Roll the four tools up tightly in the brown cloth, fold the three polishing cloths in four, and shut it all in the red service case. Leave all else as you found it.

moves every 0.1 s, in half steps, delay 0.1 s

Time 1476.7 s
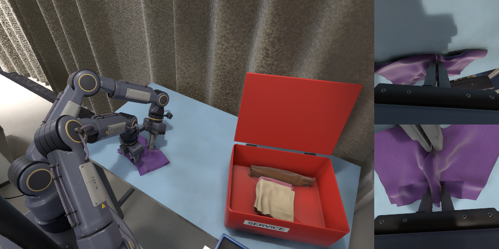C546 R445717406500600501570501428012e426611346 L460714420480582446570473434003e411625422

R499504496500500500496
hold
R500504498500500500496
hold
hold
R501504496
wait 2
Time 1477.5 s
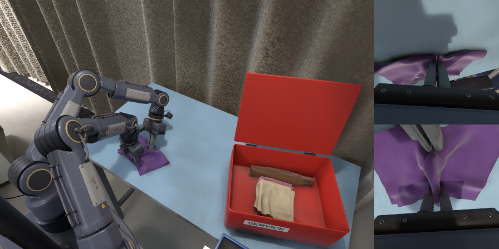C546 R445717406500600501570501428010e426611346 L460714420480582446570473434003e411625422

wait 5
R499502496 L500498498498500500500
R499500496498502498500 L500496498
R501498496 L501494496
R501494496 L501492496
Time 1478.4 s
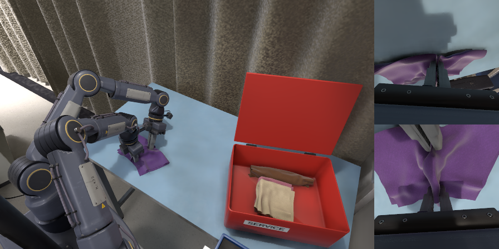C546 R445717406500600500569500428010e425611346 L460714420480581445570473434003e411626422

R503490493 L501488496
R503484493500498500500 L501482496502502500500
R505478493 L503478495
R507474491500496500500 L503474493502502500500
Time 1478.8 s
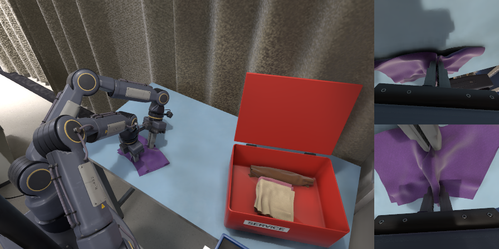C546 R446714406500600500570500428010e426609345 L461710419480582446569473433003e411624421

R506476489 L505472493502502502500
R506474489500496500500 L505470493504502501500
R508470486500494500500 L507468491504500501500
R513466483500492500500 L506466489505496503500
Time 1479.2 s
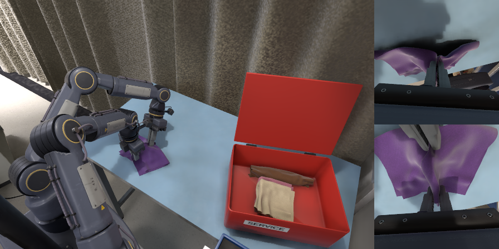C546 R447708404500600499572500430010e427606342 L462705418479583448569475432003e411620419

R517464479500492500500 L510462486505492503500
R518462477500490500500 L511460484505490505500
R518460475500488500500 L513460480505488505500
R521458472500486500500 L515458479507486505500
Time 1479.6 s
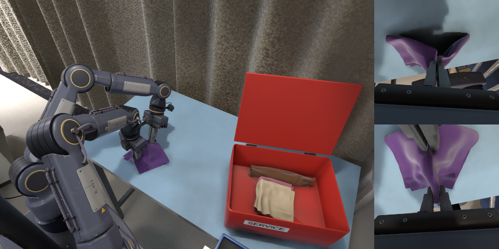C546 R450702400500600500576500435010e429601338 L463698416479584450573479435003e411616416

R521460472500486500500 L515460479507486505500
R522460474500486500500e511476472 L515458479507486505500
R520458474500488500500 L515458479505486505500
R521458472500488500500 L515458479505486503500
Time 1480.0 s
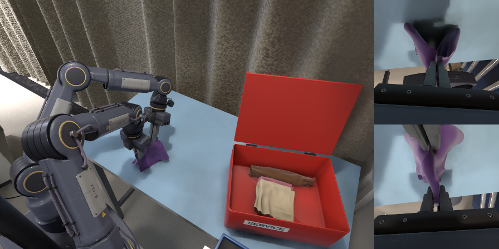C546 R455693395500600500583500444010e433594330 L467689412481586452581486443003e411610411

R523458472500486498500 L514458477505486505500
R525460469500484498500 L514458473505484505500
R524460465500484500500 L513458471503484506500
R524460465500484500500 L515460469503482504500
